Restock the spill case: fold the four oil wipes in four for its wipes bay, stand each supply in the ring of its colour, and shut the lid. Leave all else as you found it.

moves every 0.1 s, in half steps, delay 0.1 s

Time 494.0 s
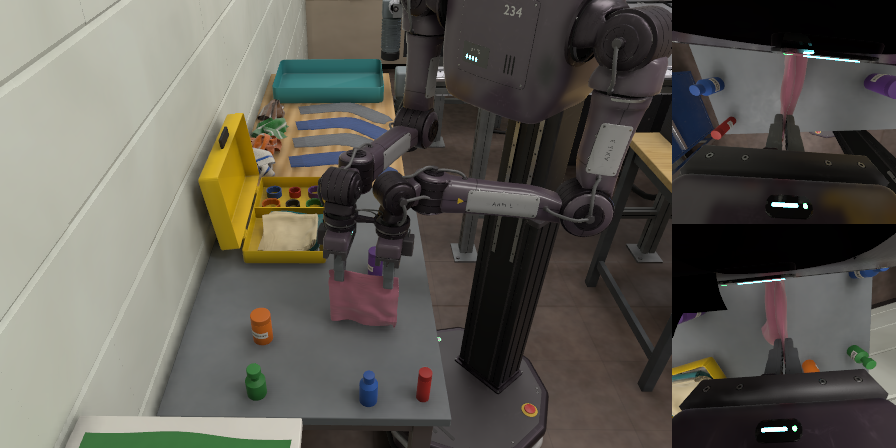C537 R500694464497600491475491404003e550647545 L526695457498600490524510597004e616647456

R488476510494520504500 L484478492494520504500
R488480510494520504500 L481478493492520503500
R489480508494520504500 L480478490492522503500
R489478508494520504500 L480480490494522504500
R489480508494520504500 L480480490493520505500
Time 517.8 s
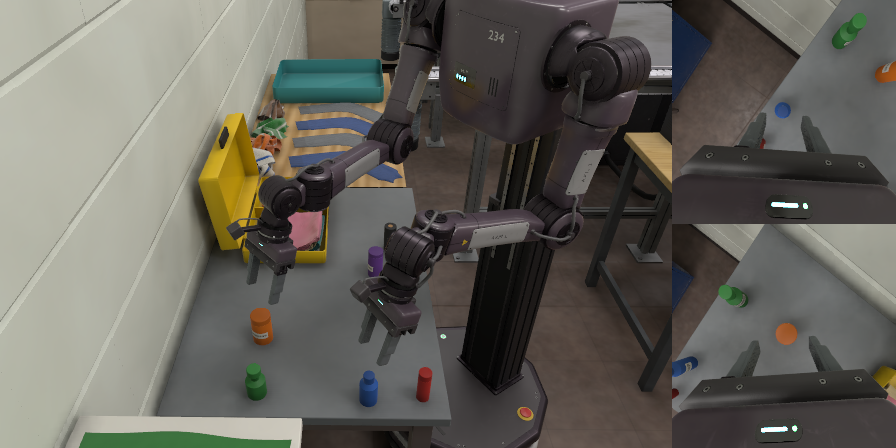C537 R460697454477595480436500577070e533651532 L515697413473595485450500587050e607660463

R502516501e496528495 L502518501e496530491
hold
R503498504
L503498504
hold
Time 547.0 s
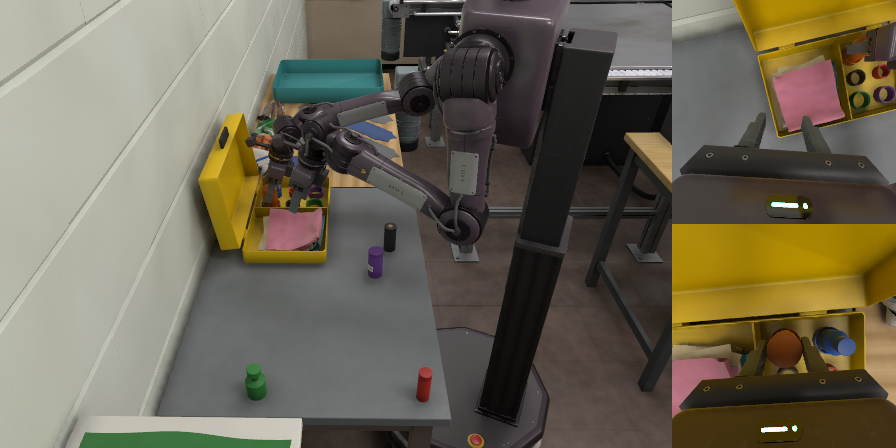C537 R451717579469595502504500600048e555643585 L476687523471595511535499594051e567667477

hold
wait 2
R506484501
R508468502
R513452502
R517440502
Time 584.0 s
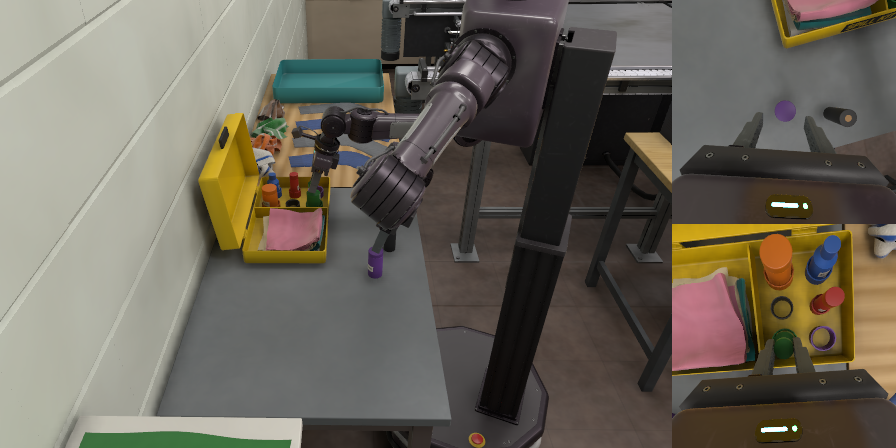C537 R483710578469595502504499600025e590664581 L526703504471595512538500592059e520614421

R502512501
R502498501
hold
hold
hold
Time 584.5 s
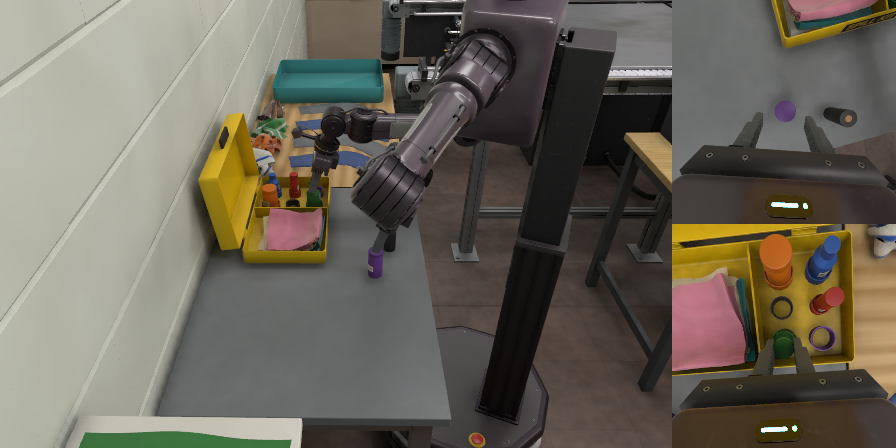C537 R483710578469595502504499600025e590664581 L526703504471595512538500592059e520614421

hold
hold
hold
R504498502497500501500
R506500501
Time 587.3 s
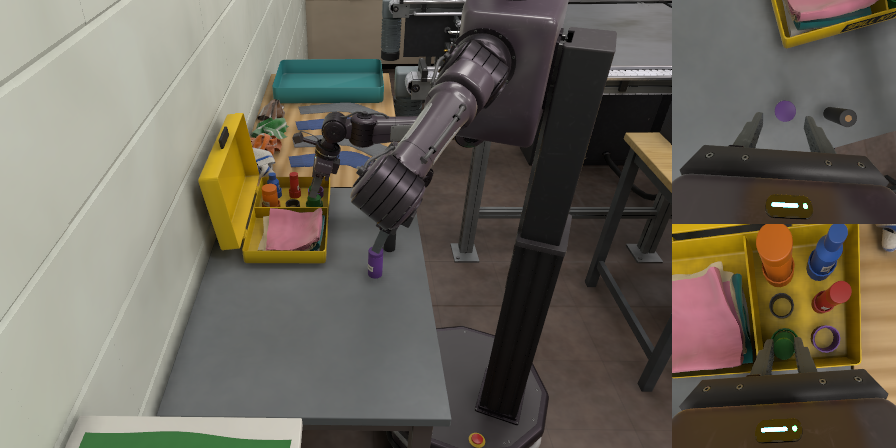C537 R483714578469595501504500600029e591665580 L526703504471595512538500592059e520614421

hold
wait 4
R504500502
hold
R503498504
hold
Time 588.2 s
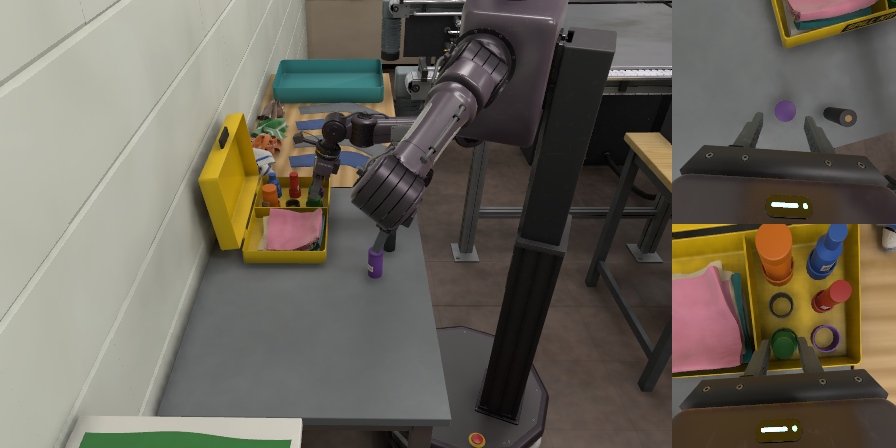C537 R483715578469595501504500600039e591665580 L526703504471595512538500592059e520614421

hold
hold
R504490500 L501508503
R504482500 L498520504500500500497
R506474501 L496528503
R508468502 L495530504
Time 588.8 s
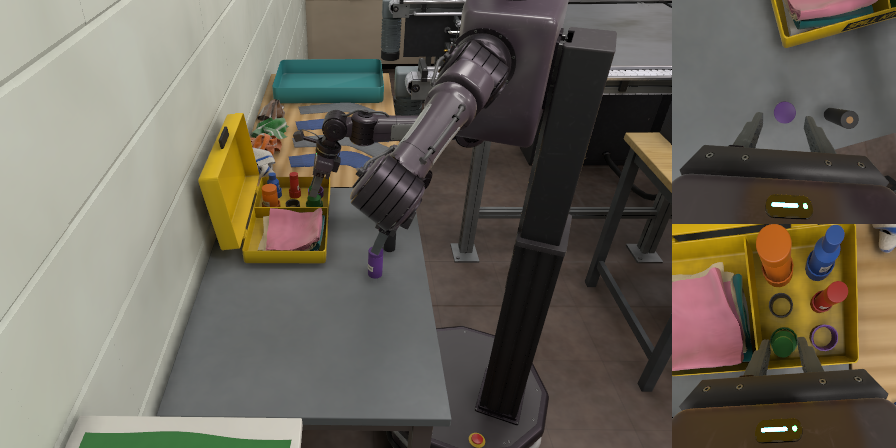C537 R483713578469595501504500600039e591665580 L525706504472595512538500592059e520615422

R512466499 L495528504
R513468497500498500500 L497526505
R517470497 L497524505
R521470495500496500503 L498522504
R521472495 L499518502
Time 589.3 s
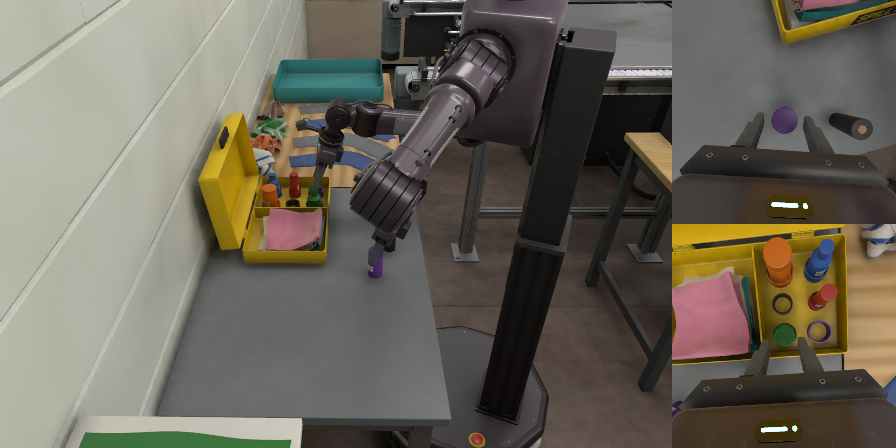C537 R486704578469595501503500600039e593665582 L523713505471595512538500592056e520618423

R521476495500498500500 L499514502
R518482496500498500500 L501508503500500500497
R515488497 L502506501
L502502501499500502497
L502500501499500502497
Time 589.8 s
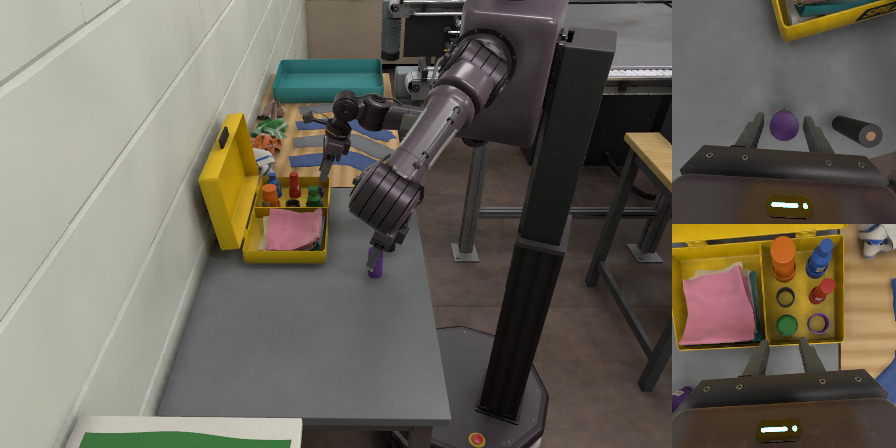C537 R491699576469595500501500600042e596666583 L523717506472595512538500592056e519620425

R502498501 L504498502500500500500
hold
hold
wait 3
L504500502
hold
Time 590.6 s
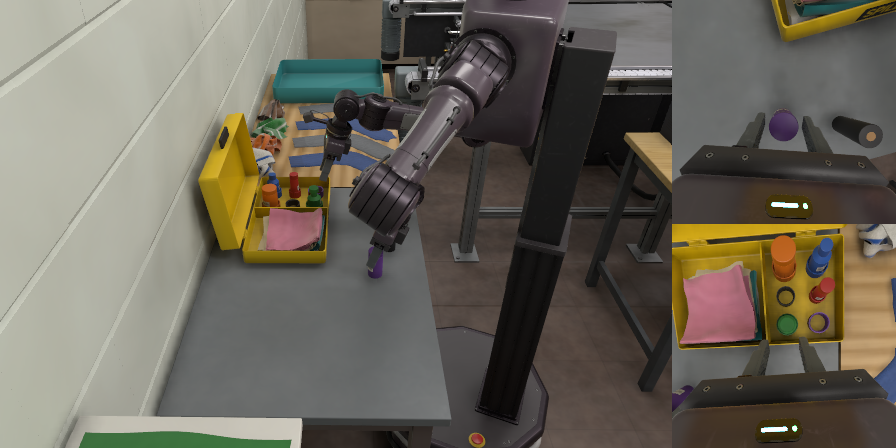C537 R491698576469595500501500600042e596666583 L523717506471595512538500592053e519620425

L504500502
hold
hold
L502500501500500500494
hold
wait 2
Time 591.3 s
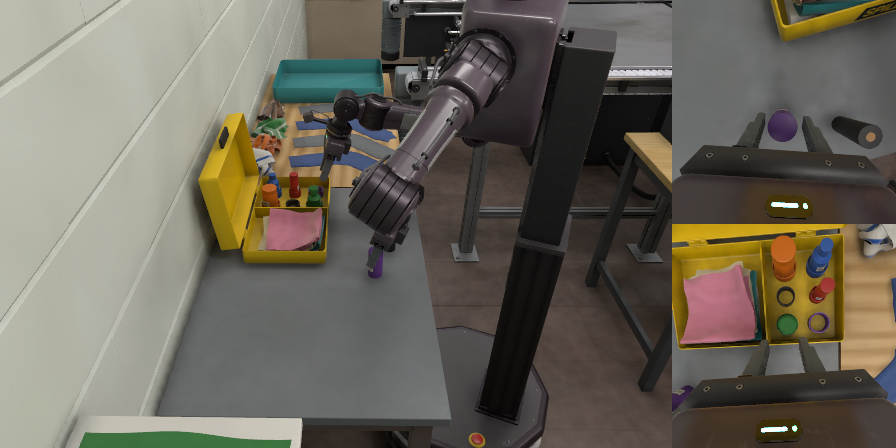C537 R491698576469595500501500600042e596666583 L523718506472595512538500592053e519620425

hold
L503498499
L503498499500500500493
hold
hold
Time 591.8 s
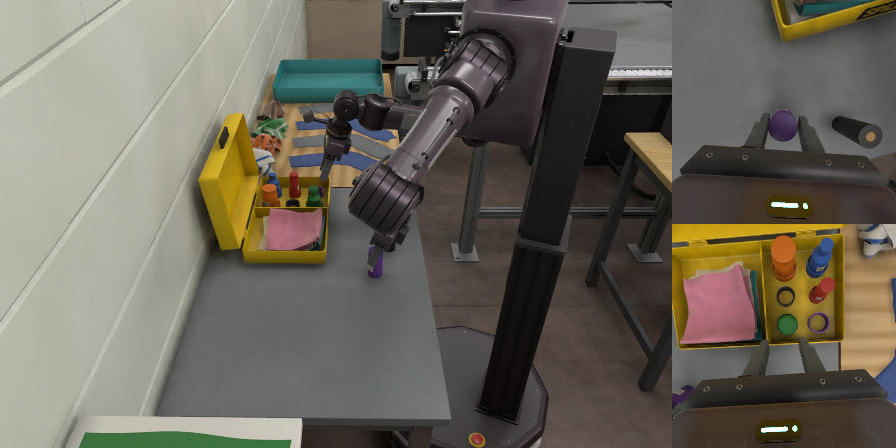C537 R491698576469595500501500600042e596666583 L523717506472595512538500592040e519620425

L504500502500500500493
hold
hold
L503500499499500502490
hold
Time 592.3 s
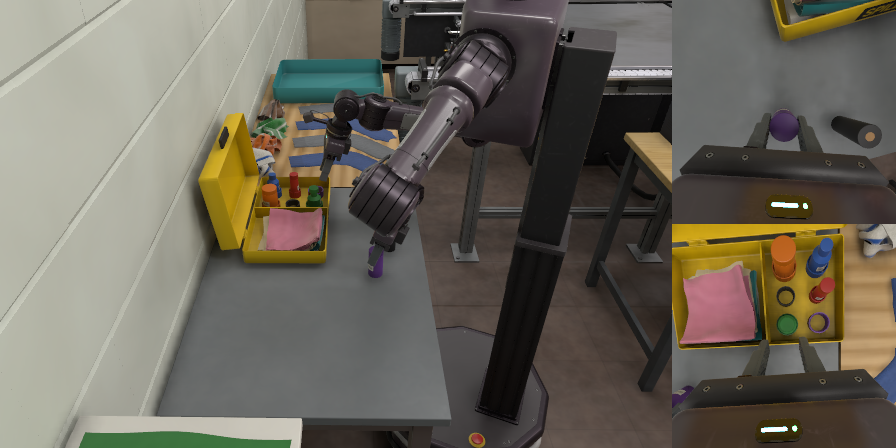C537 R491698576469595500501500600042e596666583 L523717506472595512538500592036e519620425

L503500499500500500500
hold
hold
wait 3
R508498497 L502486501
R517496493500500500503 L500470500
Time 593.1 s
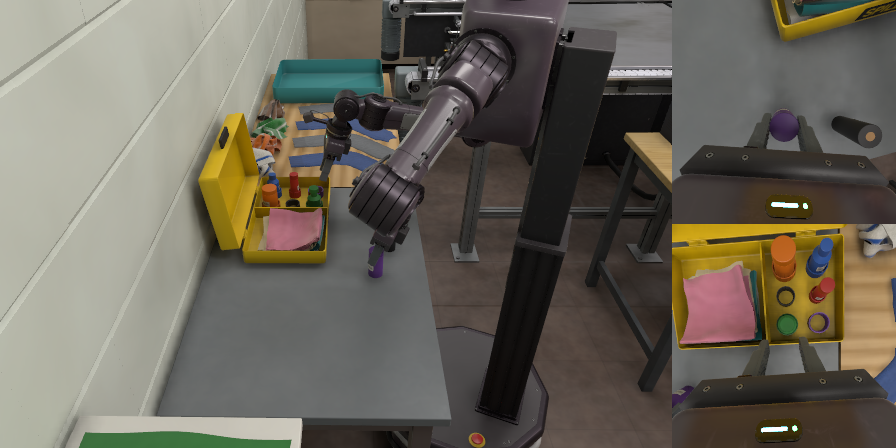C537 R491698576469595500501500600042e596666583 L523717506472595512538500592036e519620425

R524494488 L497458501
R531494484500498500500 L495452502
R536496478500496500500 L483454498
R541498469500496500500 L473458495
R544498466500496500500 L462460494
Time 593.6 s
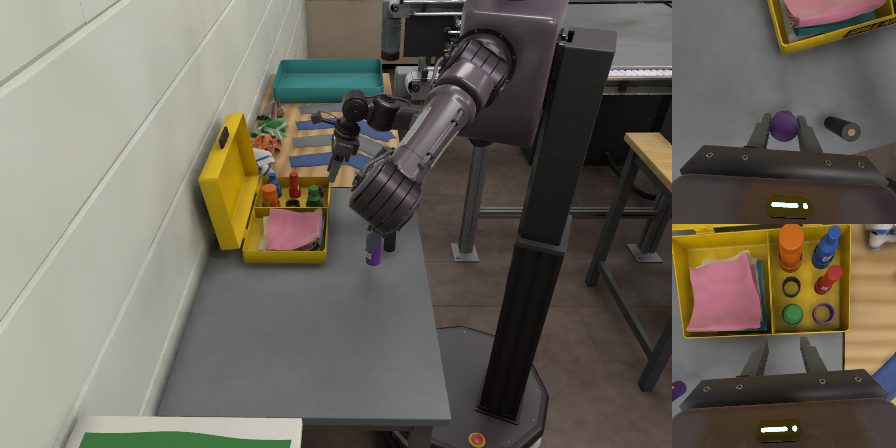C537 R497697572469595500499500600045e601666584 L520706506471595512538500592036e519618424

R546498463500494500500 L455462495
R547498461500494500503 L455468495
R548498459500496500500 L455474495e488478501
R546500458500496500500 L458482499
R545500460500494500500 L464486504
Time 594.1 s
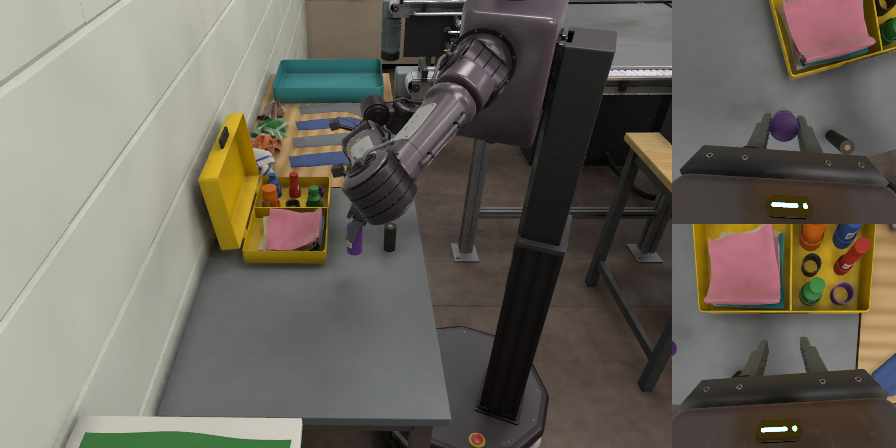C537 R509697561469595499495500600045e610666590 L508697505472595512538500592036e517613423

R547500457500494500500 L468488506
R550500451498494499500 L468490506
R551500449498494499500 L470492507
R551500448 L469492509
R551502449500496500503 L469492511
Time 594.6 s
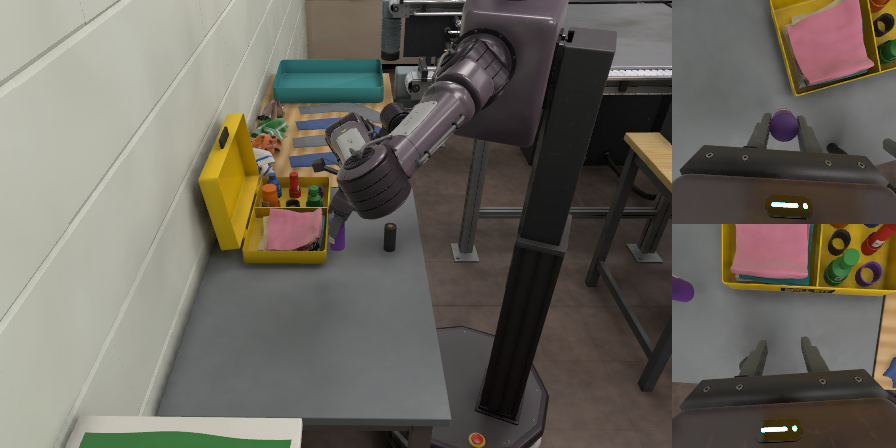C537 R522697548469595497489500599048e612665598 L498694506472595512538500592036e515612425

R550502451500494500500 L469492511
R545502456500494500500 L472492510
R541504460498494499500 L474494511
R532504467498494499500 L476496512
R524506474500494500500 L478496511
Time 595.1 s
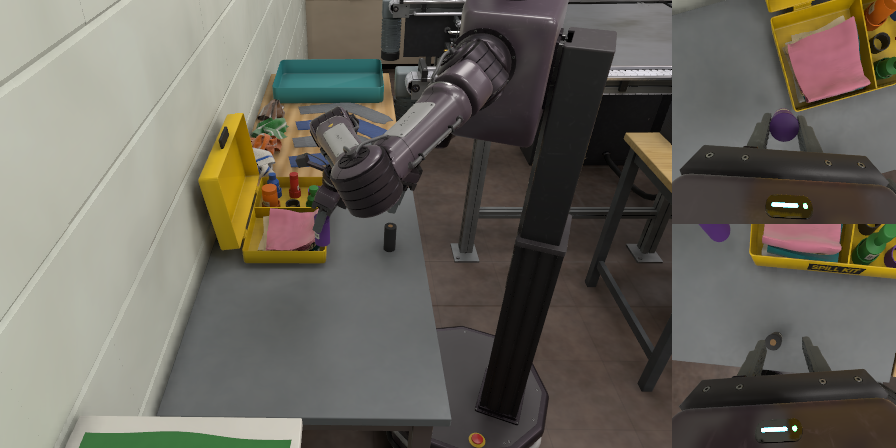C537 R533698536469595496485499599051e607663606 L490693508472595512538500592036e512613428

R514510485500496500500 L481496511
R508512493498496499500 L487498509
R504516497498496499500 L492498507
R502518501500496500500 L495498506
R502512501
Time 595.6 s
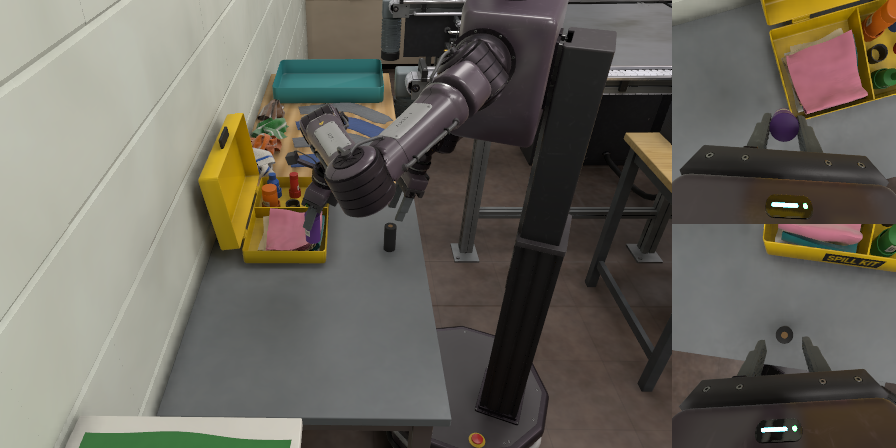C537 R537702531470595494481500598051e607663606 L484693511472595512538500592036e510614430

L502498501
hold
hold
R502506501
R500514500
R498520499499500502500
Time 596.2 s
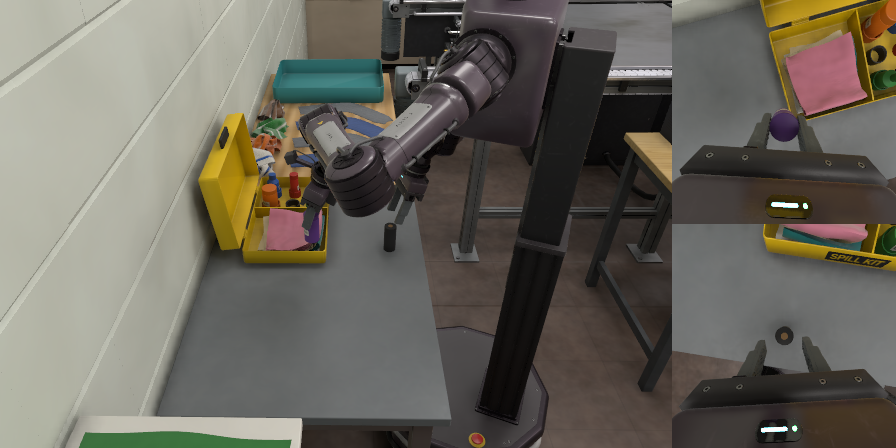C537 R537704531470595494480500598051e608663606 L484693511471595512538500592036e510615431

R498522499
R499526502
R497526501500500500497
R498526499
R498524499
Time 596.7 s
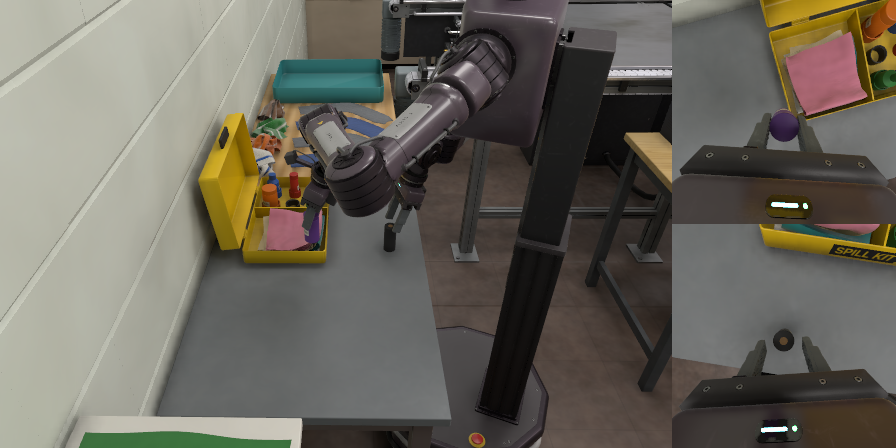C537 R536711531470595494480500598051e609663604 L484693511471595512538500592036e510615430

R497522501
R499520502
R502516501
R502508501
R502504501
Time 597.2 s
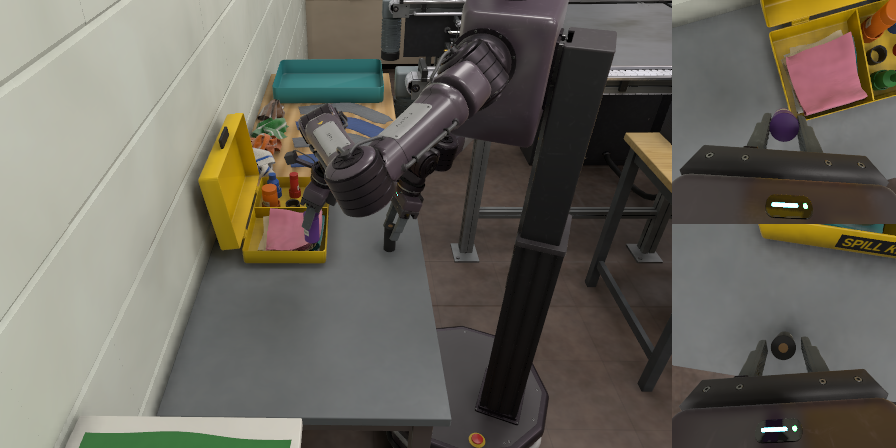C537 R535717531470595494480500598048e610664603 L484693511471595512538500592036e510615431

hold
hold
R502498501
R502498501499500502493
hold
hold
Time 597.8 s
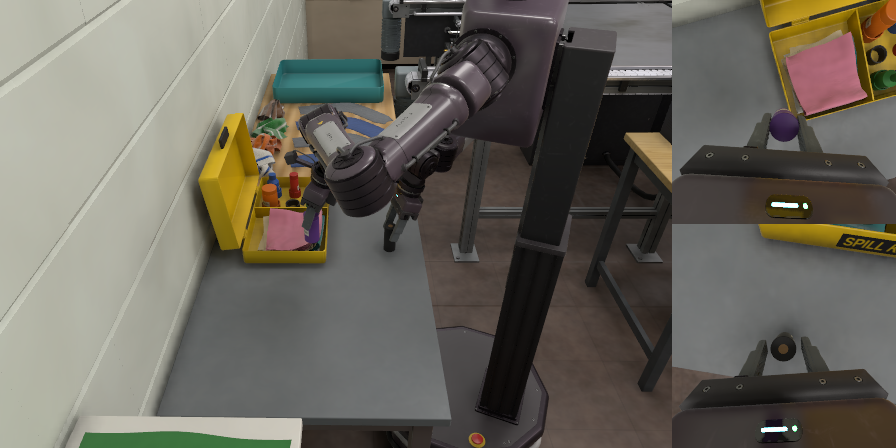C537 R535717531469595493480500598048e610664603 L484693511471595512538500592036e510615431

hold
hold
hold
R502500501500500500493
hold
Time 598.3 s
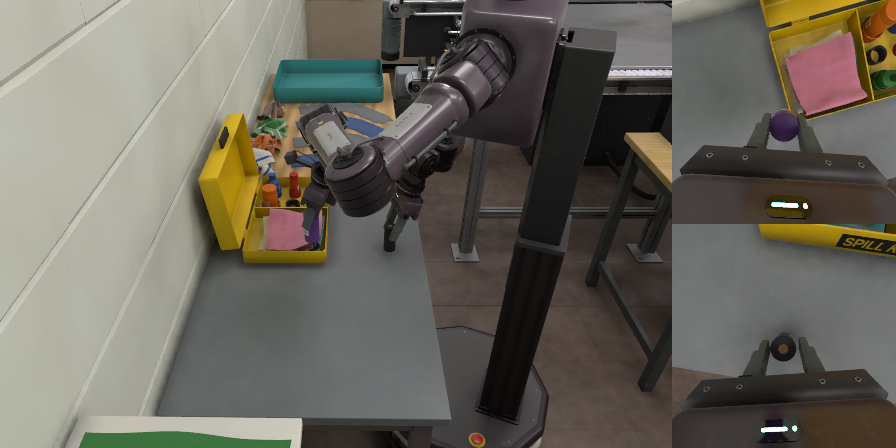C537 R535717531469595493480500598035e610664603 L484693511471595512538500592036e510615431

hold
R503498499500500500493
hold
hold
R504498502500500500490
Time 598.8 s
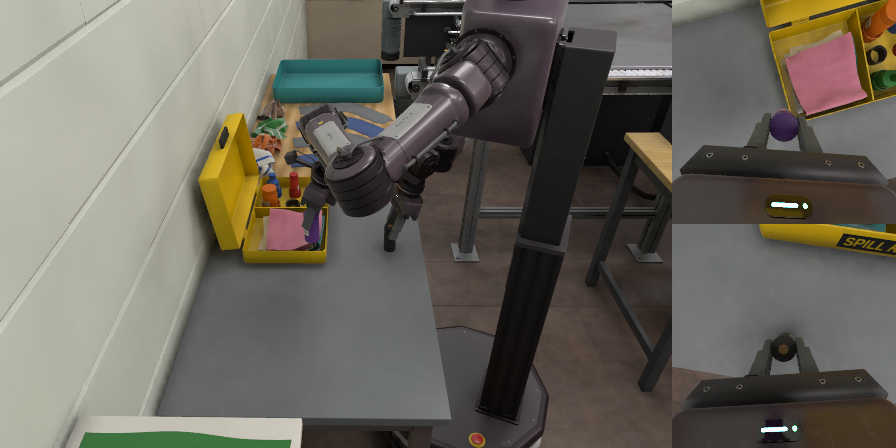C537 R535718531469595493480500598031e610664603 L484693511471595512538500592036e510615431

hold
hold
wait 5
Re493498505
hold
Re488496510
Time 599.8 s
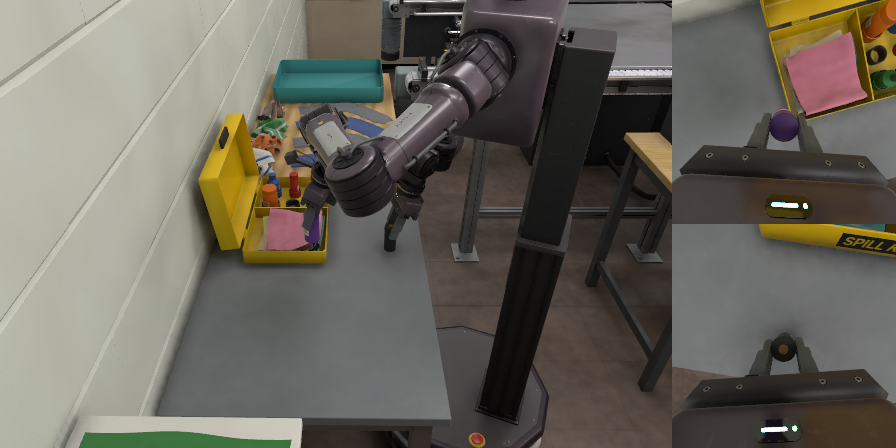C537 R535717531469595494480500598031e610664604 L484692511471595512538500592036e510615431

hold
R501496503e488498505
R502482501
R498468504
R498458504500502500500
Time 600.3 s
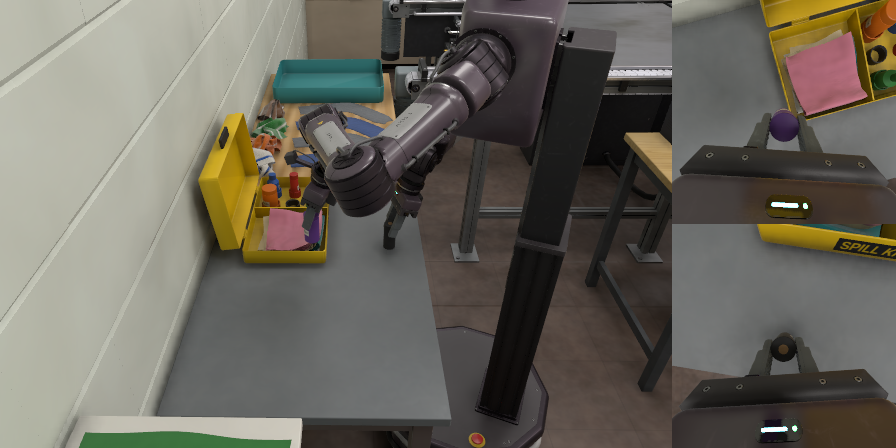C537 R534715531469595493480500598031e607663606 L484693511472595512538500592036e510615430

R494452508
R485454517500504500500
R477460527500506500500
R474464534500504500500
R468466540502504501500
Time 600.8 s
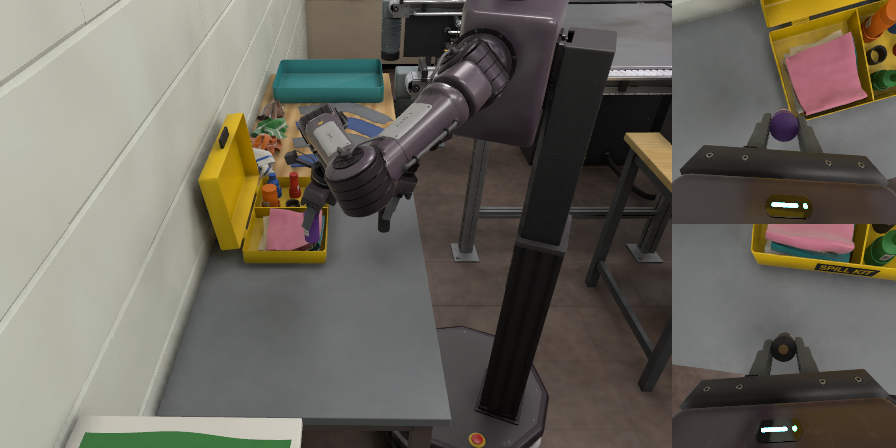C537 R530703536469595494483500599031e611664601 L484693511471595512538500592036e510615430

R465470543502506501500
R460474543500506500500
R460478543500506500500
R460482543502506501500
R461484541502506501500
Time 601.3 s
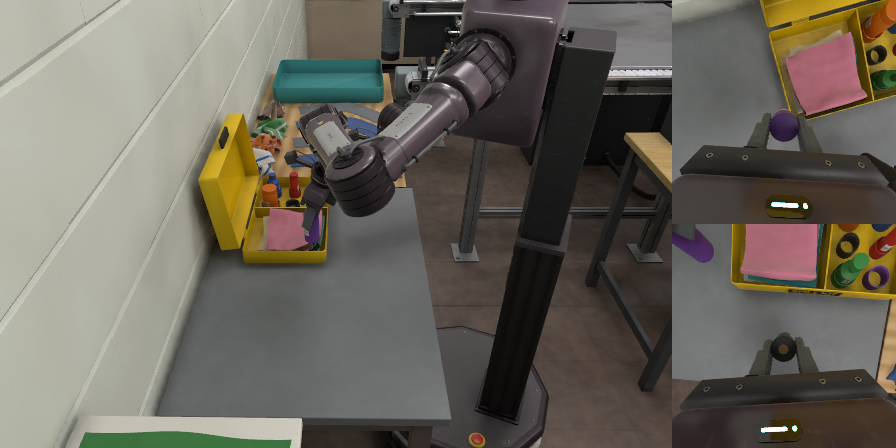C537 R519696547470595496488500599031e613666592 L484693511471595512538500592036e510615431

R460486538500506500500
R459488535500506500500
R459488535
R459490537499504502500
R457490536499506502500
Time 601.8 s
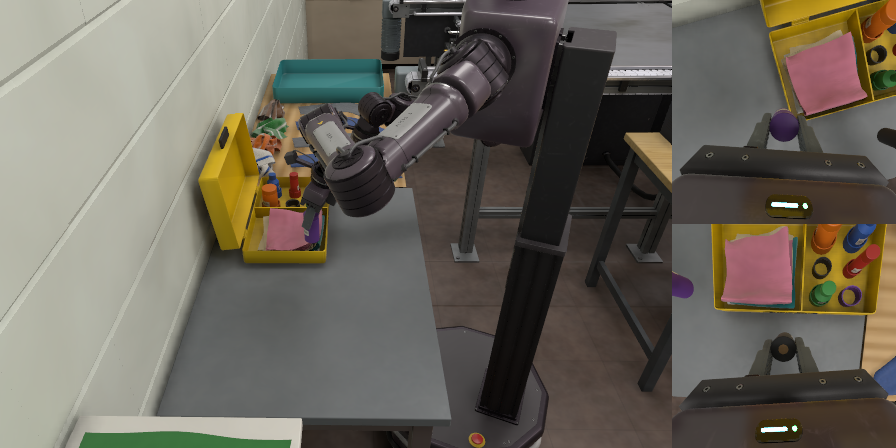C537 R508693557470595498492500600031e607667585 L484693511471595512538500592036e510615430

R455490535502506501500
R455492535502506501500
R453494534500506500500
R452494532499506502500
R453494530
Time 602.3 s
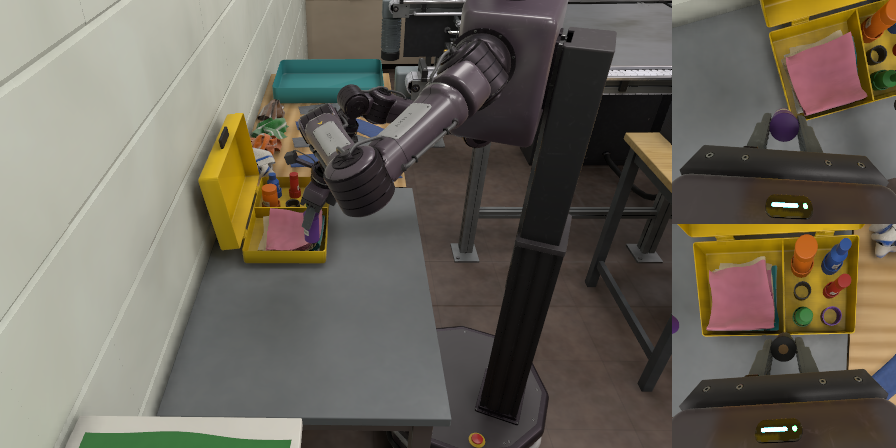C537 R493692567470595499498500600031e597666582 L484693511471595512538500592036e510615430

R453496530500504500500
R450498528500506500500
R446500526
R443504525501502503500
R445508524501504503500
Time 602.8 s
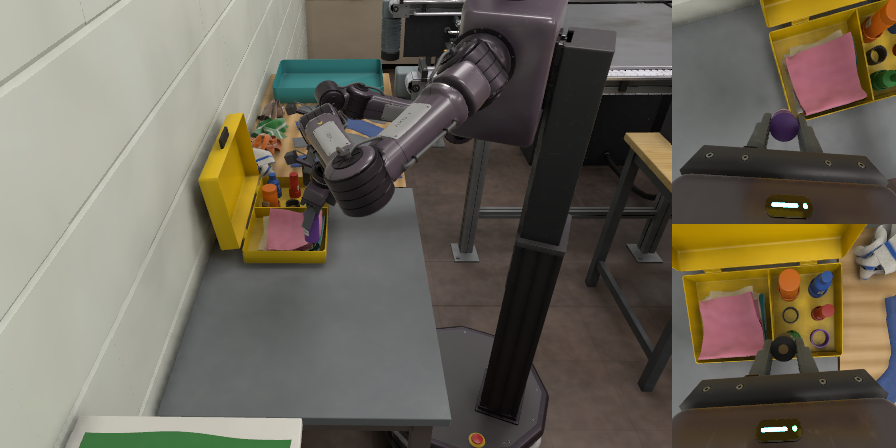C537 R478692575469595500502500600031e584663582 L484693511471595512538500592036e510615430

R454512519500504500500
R464516513
R478532509499502502500
R488548505e489494517
R496550503
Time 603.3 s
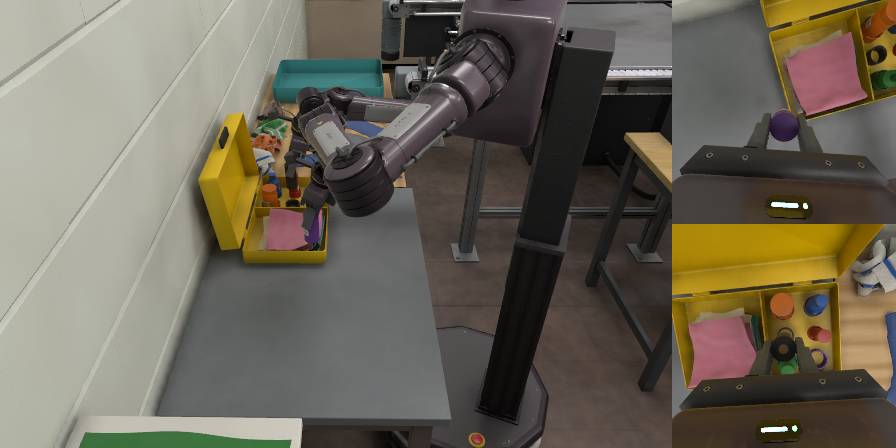C537 R467699578469595501505500600031e574658584 L484693511472595512538500592036e510615430

R501540503
R504530500500500500500
R504520500
R504510500
hold
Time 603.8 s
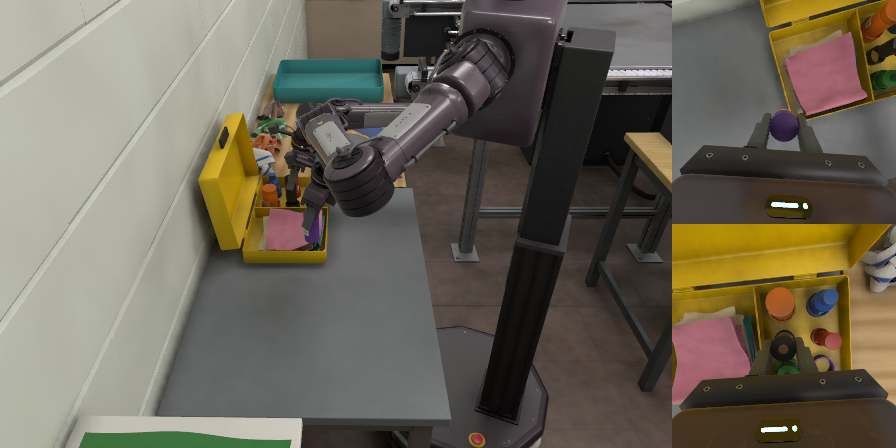C537 R467708579469595501505500600031e574658587 L484693511471595512538500592036e510615430

hold
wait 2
R504502500
R506504501
R506508501500498500500
R504508500
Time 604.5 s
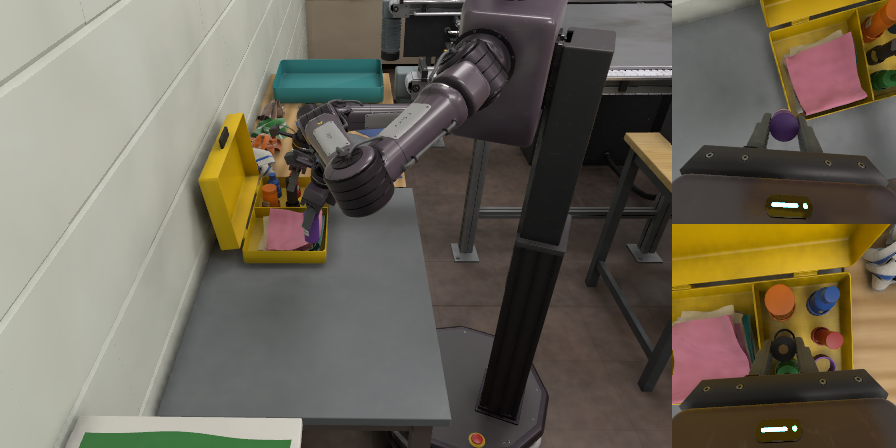C537 R468709579469595501504500600031e575658587 L484693511472595512538500592036e510615430

R502510501
R502510501
R502508501
R503508499
R503508499
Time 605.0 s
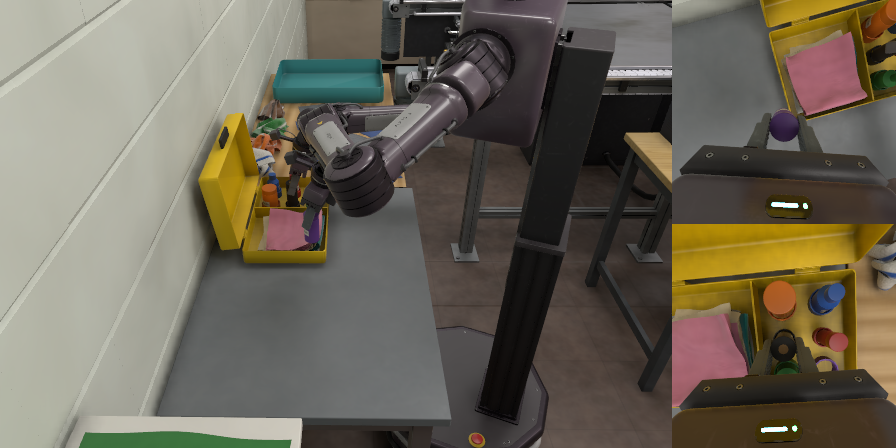C537 R467712579469595501504500600031e575658587 L484693511472595512538500592036e510615430

R504510502
R504510502
R504508502
R502508501
R502506501
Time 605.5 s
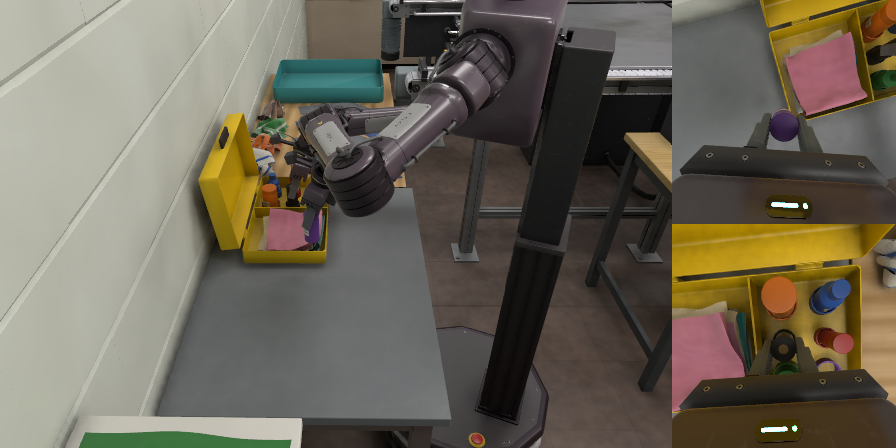C537 R468715579469595501504500600031e575658587 L484693511472595512538500592036e510615430

R503504499
hold
R502498501
R504498502
hold
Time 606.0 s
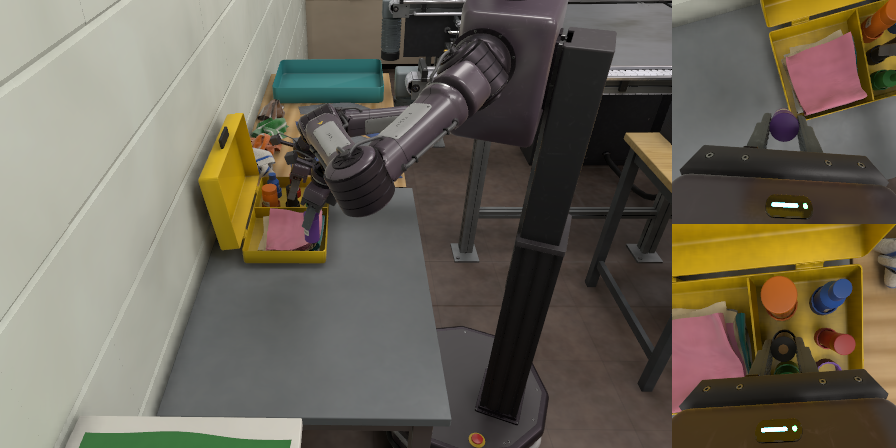C537 R467716579469595501504500600031e574658587 L484693511471595512538500592036e510615430

hold
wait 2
R503498499500500500510
R503498499500500500503
R502498501500500500512
hold
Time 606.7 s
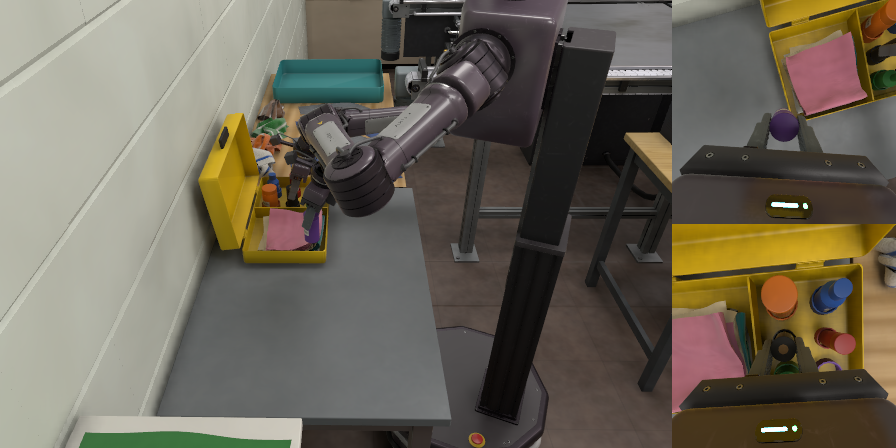C537 R468716579469595501504500600031e575658587 L484693511471595512538500592036e510615430

hold
hold
hold
hold
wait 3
Re500500491
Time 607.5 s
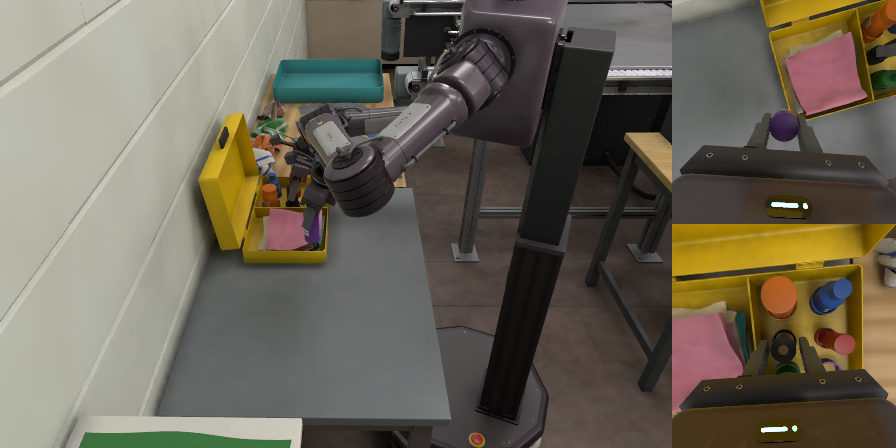C537 R467716579469595501504500600043e574658587 L484693511471595512538500592036e510615430

hold
R504494500e500500487
R504480502
R507464499
R511450501
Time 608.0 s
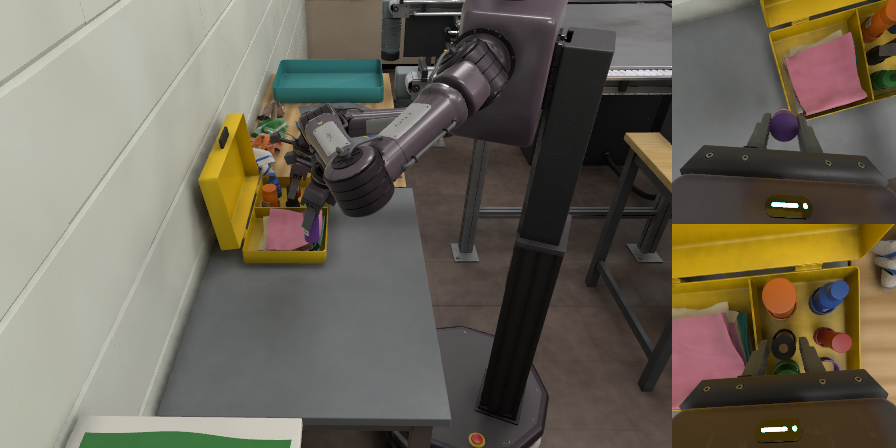C537 R468713579469595501504500600043e575659585 L484693511471595512538500592036e510615430

R517442502
R521438504500502500500
R525444504
R529460506500502500500 L504498502
R531472514500504500500 L504498506
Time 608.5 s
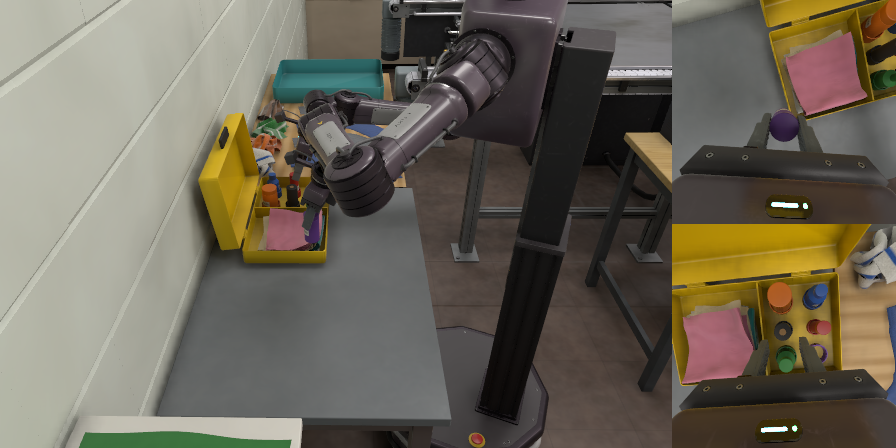C537 R472699579469595501505500600043e579660584 L484693511472595512538500592036e510615430

R536480525500506500500 L503496511
R541484534500508500500 L503496517
R546486542500508500500 L502496521500502500500
R548488547500506500500 L503496524
R551490551500506500500 L505496530
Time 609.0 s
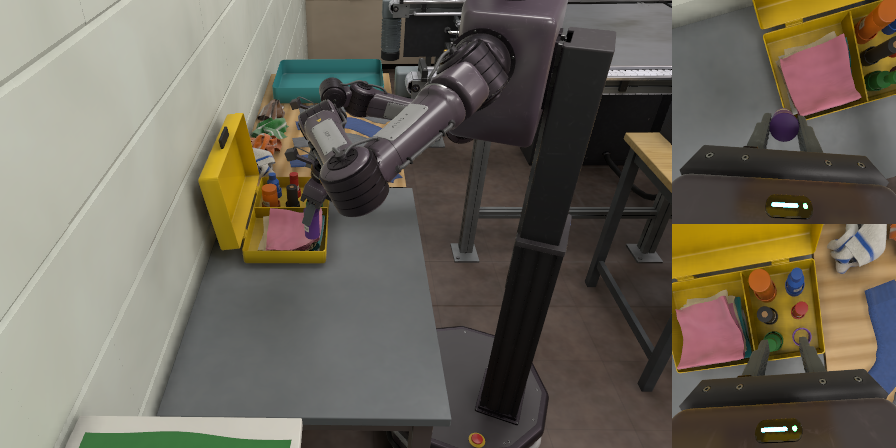C537 R483693587469595503511500599043e587664584 L484692515472595512539500592036e508616433

R551490551500508500500 L504496531
R551492551500508500500 L503494533e476504535
R550494548500506500500 L504494536e471494535
R549494541500506500500 L503496538500502500500e472492537
R547494535500506500500 L505498539e473492540
